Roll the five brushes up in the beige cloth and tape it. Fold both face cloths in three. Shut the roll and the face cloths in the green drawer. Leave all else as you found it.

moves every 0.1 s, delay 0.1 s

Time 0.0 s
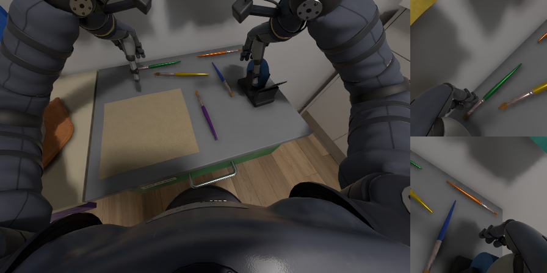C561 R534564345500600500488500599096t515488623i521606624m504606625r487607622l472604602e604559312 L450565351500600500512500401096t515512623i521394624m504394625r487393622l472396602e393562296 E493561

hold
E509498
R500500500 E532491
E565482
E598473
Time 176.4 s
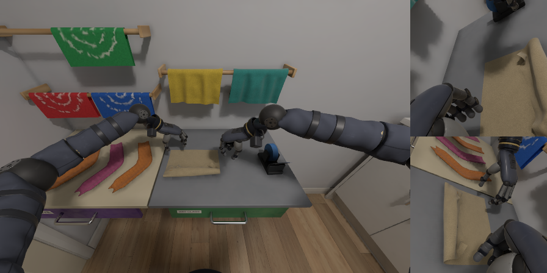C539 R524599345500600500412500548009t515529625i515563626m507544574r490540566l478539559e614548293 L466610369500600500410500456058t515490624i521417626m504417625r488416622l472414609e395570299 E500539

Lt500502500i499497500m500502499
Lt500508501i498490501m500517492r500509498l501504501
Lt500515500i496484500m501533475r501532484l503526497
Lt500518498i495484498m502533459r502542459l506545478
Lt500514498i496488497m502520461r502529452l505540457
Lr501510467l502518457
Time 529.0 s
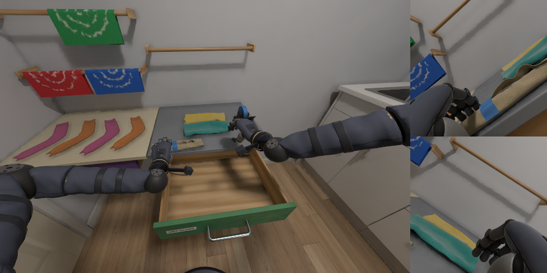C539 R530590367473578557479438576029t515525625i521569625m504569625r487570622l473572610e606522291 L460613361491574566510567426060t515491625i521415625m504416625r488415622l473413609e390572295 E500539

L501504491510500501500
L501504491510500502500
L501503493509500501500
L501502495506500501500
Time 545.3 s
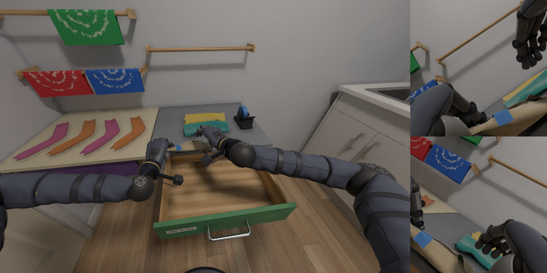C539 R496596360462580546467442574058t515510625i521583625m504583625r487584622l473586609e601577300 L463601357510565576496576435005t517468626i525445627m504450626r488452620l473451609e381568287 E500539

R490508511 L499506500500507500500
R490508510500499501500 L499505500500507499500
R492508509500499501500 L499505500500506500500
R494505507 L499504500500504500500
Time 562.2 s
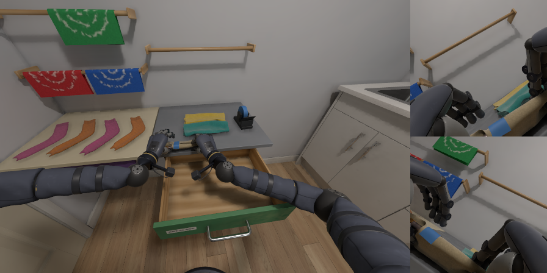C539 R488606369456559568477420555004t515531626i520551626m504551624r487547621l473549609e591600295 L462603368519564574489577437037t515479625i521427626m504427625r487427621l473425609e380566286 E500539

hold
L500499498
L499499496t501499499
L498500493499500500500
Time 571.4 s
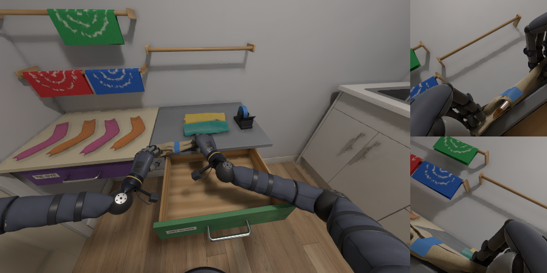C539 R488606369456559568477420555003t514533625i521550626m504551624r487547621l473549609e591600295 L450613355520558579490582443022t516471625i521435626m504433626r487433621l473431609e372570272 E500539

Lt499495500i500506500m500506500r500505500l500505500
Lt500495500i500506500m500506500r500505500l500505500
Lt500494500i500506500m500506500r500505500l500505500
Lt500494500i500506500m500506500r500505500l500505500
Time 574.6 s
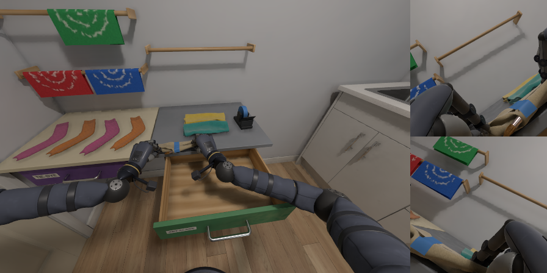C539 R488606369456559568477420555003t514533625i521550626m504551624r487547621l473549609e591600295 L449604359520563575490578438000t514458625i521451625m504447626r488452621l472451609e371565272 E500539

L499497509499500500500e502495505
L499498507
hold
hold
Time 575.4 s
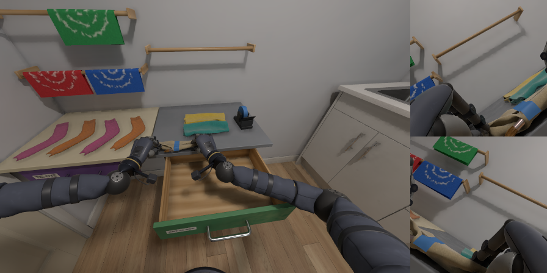C539 R488606369456559568477420555003t515533625i521551626m504551624r487547621l473549609e590600295 L449604363520564574489577437000t514458625i521451625m504447626r488452621l472451609e371564273 E500539

hold
hold
hold
hold
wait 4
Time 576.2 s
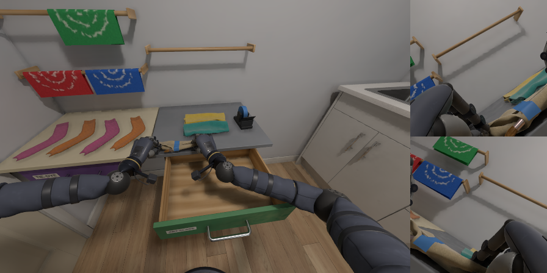C539 R488606369456559568477420555003t515533625i521551626m504551624r487547621l473549609e590600295 L449604363520564574489577437000t514458625i521451625m504447626r488452621l472451609e371564273 E500539

hold
hold
hold
hold
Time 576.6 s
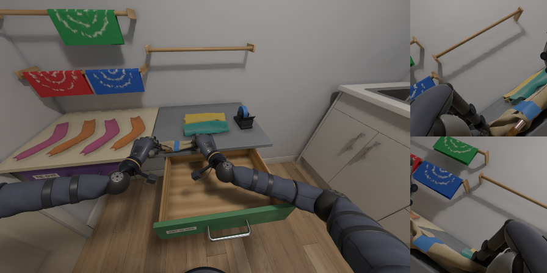C539 R488606369456559568477420555003t515533625i521551626m504551624r487547621l473549609e590600295 L449604363520564574489577437000t514458625i521451625m504447626r488452621l472451609e371564273 E500539

hold
hold
hold
hold
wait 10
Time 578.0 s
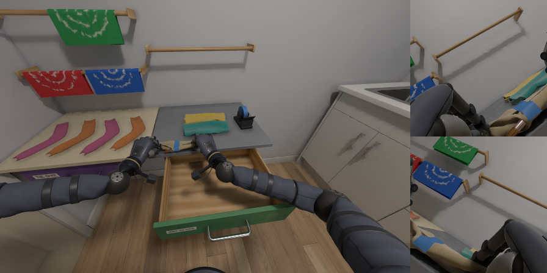C539 R488606369456559568477420555003t515533625i521551626m504551624r487547621l473549609e590600295 L449604363520564574489577437000t514458625i521451625m504447626r488452621l472451609e371564273 E500539

hold
hold
hold
hold
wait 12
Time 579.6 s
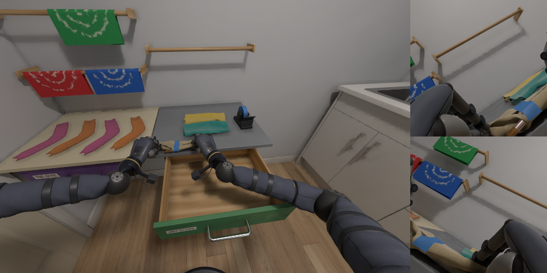C539 R488606369456559568477420555003t515533625i521551626m504551624r487547621l473549609e590600295 L449604363520564574489577437000t514458625i521451625m504447626r488452621l472451609e371564273 E500539

hold
hold
hold
hold
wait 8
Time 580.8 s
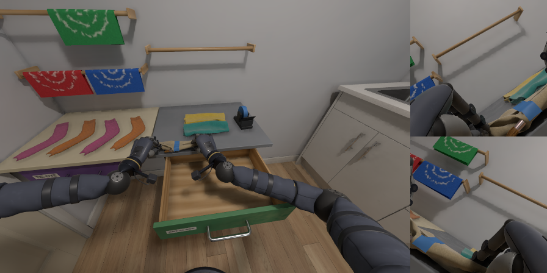C539 R488606369456559568477420555003t515533625i521551626m504551624r487547621l473549609e590600295 L449604363520564574489577437000t514458625i521451625m504447626r488452621l472451609e371564273 E500539

hold
hold
hold
hold
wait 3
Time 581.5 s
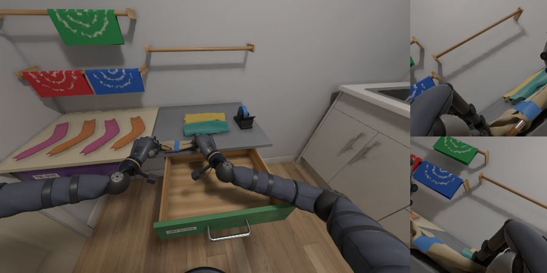C539 R488606369456559568477420555003t515533625i521551626m504551624r487547621l473549609e590600295 L449604363520564574489577437000t514458625i521451625m504447626r488452621l472451609e371564273 E500539

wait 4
Rt501507498i500498499m500502501r500502501l499502500
R500499501499499500500t500500499i501508502m500510502r500511501l498510501
R500499502t500491499i501517500m500518501r499521501l499522501
R500499503499500499500t500489500i500520500m500513500r500522500l501522500
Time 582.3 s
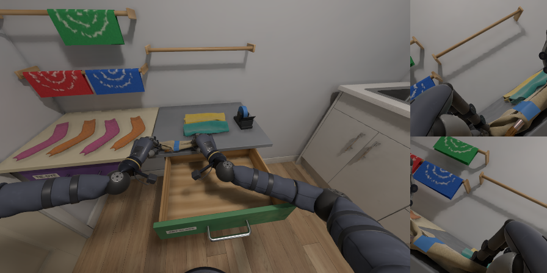C539 R488606370456560567476420556013t515531625i521557627m504560626r487558622l471560610e591599295 L449604363520564574489577437000t514458625i521451625m504447626r488452621l472451609e371564273 E500539

R500498503t500489500i500515498m500512500r501514499
R499497503t500495500m500507500r501507499l501506499
R499498503499500500500
R499498503
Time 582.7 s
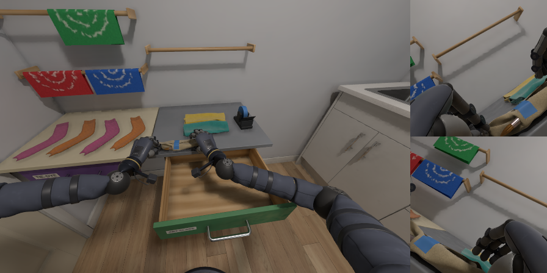C539 R488605371456561566476421557036t515521625i521572625m504572625r488573622l473574609e590598296 L449604363520564574489577437000t514458625i521451625m504447626r488452621l472451609e371564273 E500539

R499498503499500499500
R499498503499500499500
R500498504
R500498504499500500500
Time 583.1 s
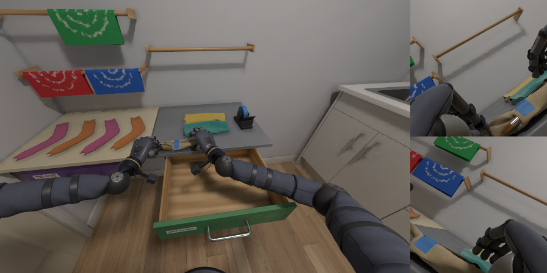C539 R487604373457562565475422558037t515521625i521572625m504573625r487573622l473575609e590596297 L449604363520564574489577437000t514458625i521451625m504447626r488452621l472451609e371564273 E500539

R500498503
R499498502499500499500
R499498502
hold
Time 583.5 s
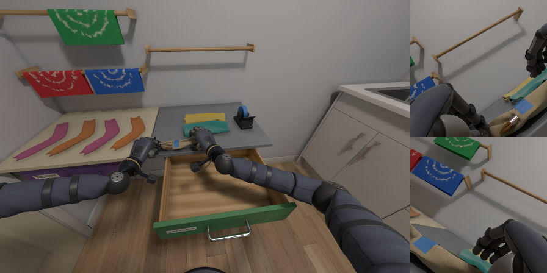C539 R487604374457563565475423559037t515521625i521572625m504573625r487573622l473575609e589595298 L449604363520564574489577437000t514458625i521451625m504447626r488452621l472451609e371564273 E500539

hold
hold
R501500498499500500500 L500500501
R503500495
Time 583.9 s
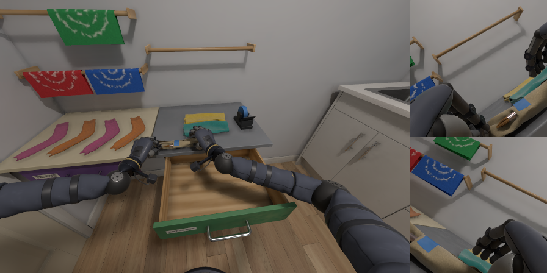C539 R487604374457564564475424559037t515521625i521572625m504573625r487573622l473575609e589594299 L449604363520564574489577437000t514458625i521451625m504447626r488452621l472451609e371564273 E500539

R504499492 L500500501
R505499489499500500500 L499500502
R506499488 L499500502
R506500489499500499500 L499500502
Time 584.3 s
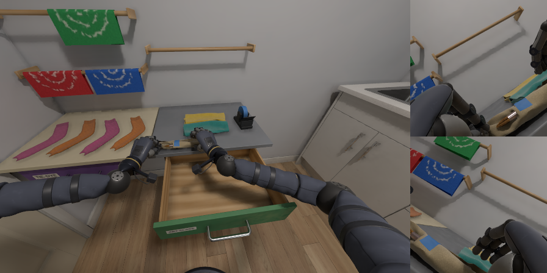C539 R489603369457565563475424560037t515521625i521572625m504573625r487573622l473575609e593595297 L448604364520564574489577437000t514458625i521451625m504447626r488452621l472451609e371564273 E500539

R506499489499500499500 L499501502
R506498489499500499500 L499501502
R508497490498499499500 L500500502
R510496492497497499500 L500499502
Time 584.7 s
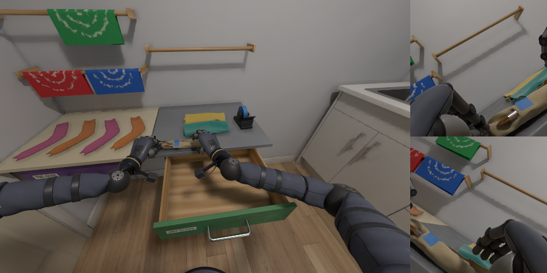C539 R492603365458567562473426562037t515521625i521572625m504573625r487573622l473575609e596593295 L448604364520564574489577437000t514458625i521451625m504447626r488452621l472451609e372564274 E500539

R512493495497495499500 L500500502
R513491496496494498500
R514490497496494498500e520473499 L500500501
R515490497496494498500 L499499502
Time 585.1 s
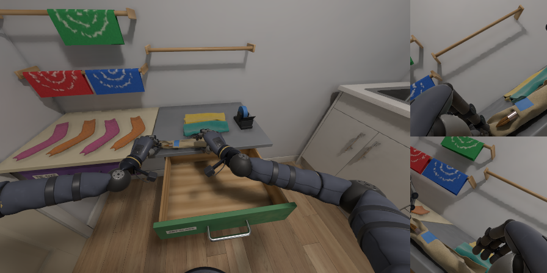C539 R498600362455571555467430563037t515521625i521572625m504573625r487573622l473575609e604585294 L448604365520564574489577437000t514458625i521451625m504447626r488452621l472451609e372564274 E500539

R517493500496494498500
R518495504496494497500
R521497508497493497500
R523499511498493497500
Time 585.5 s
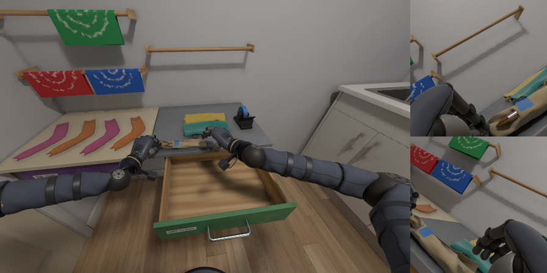C539 R505597363453575547458435563037t515521625i521572625m504573625r487573622l473575609e612575292 L448604365520564574489577437000t514458625i521451625m504447626r488452621l472451609e372564274 E500539

R523500512498494497500 L500500500
R523500512497494497500
R523500512497494497500
R523500512498494498500
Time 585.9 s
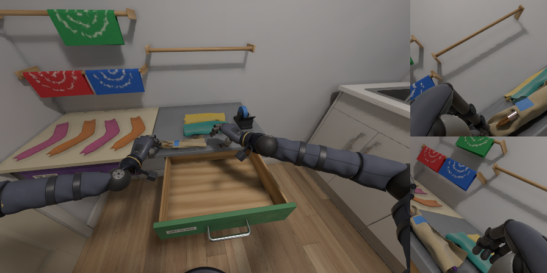C539 R515598368452579539449439561037t515521625i521572625m504573625r487573622l473575609e616563290 L448604366520564574489577437000t514458625i521451625m504447626r488452621l472451609e372564274 E500539

R519500510498495498500
R513499507499497498500
R506499503
hold
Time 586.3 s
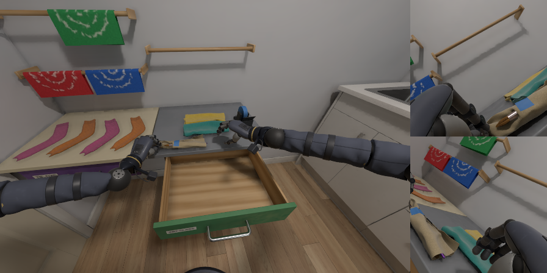C539 R522598371452580536445441559037t515521625i521572625m504573625r487573622l473575609e617554290 L448604366520564574489577437000t514458625i521451625m504447626r488452621l472451609e372564274 E500539

hold
hold
hold
hold
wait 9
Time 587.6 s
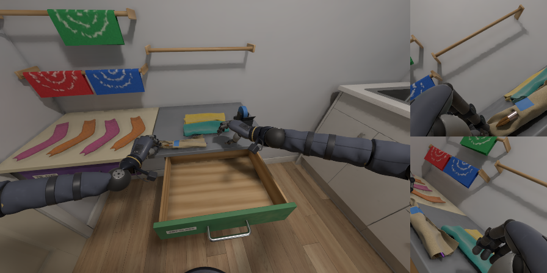C539 R521598371452580536445441559037t515521625i521572625m504573625r487573622l473575609e617554290 L448604366520564574489577437000t514458625i521451625m504447626r488452621l472451609e372564274 E500539

hold
hold
hold
hold
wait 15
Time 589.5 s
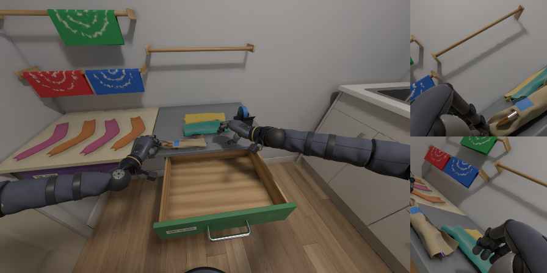C539 R521598371452580536445441559037t515521625i521572625m504573625r487573622l473575609e617554290 L448604366520564574489577437000t514458625i521451625m504447626r488452621l472451609e372564274 E500539

hold
hold
hold
hold
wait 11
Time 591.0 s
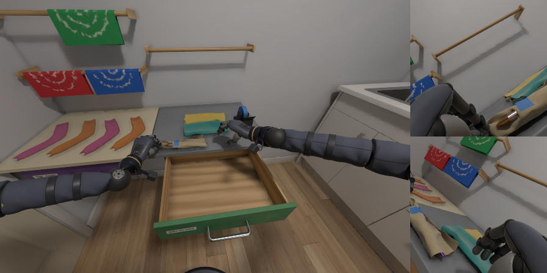C539 R521598371452580536445441559037t515521625i521572625m504573625r487573622l473575609e617554290 L448604366520564574489577437000t514458625i521451625m504447626r488452621l472451609e372564274 E500539

hold
hold
hold
hold
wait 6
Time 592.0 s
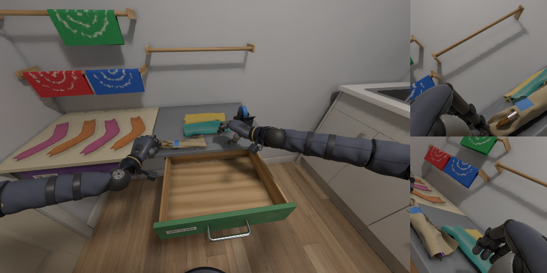C539 R521598371452580536445441559037t515521625i521572625m504573625r487573622l473575609e617554290 L448604366520564574489577437000t514458625i521451625m504447626r488452621l472451609e372564274 E500539

hold
hold
hold
hold
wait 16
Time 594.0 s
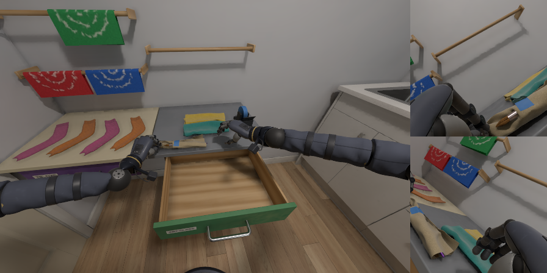C539 R521598371452580536445441559037t515521625i521572625m504573625r487573622l473575609e617554290 L448604366520564574489577437000t514458625i521451625m504447626r488452621l472451609e372564274 E500539

hold
hold
hold
hold
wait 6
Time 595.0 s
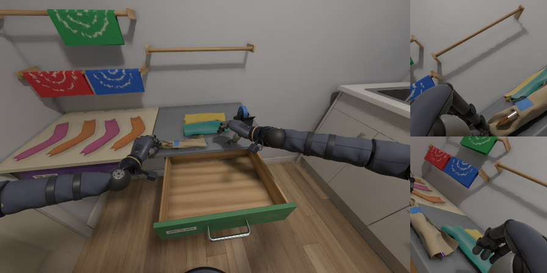C539 R521598371452580536445441559037t515521625i521572625m504573625r487573622l473575609e617554290 L448604366520564574489577437000t514458625i521451625m504447626r488452621l472451609e372564274 E500539

hold
hold
hold
hold
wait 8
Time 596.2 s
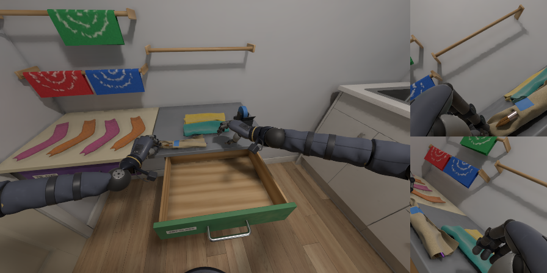C539 R521598371452580536445441559037t515521625i521572625m504573625r487573622l473575609e617554290 L448604366520564574489577437000t514458625i521451625m504447626r488452621l472451609e372564274 E500539

hold
hold
hold
hold
hold
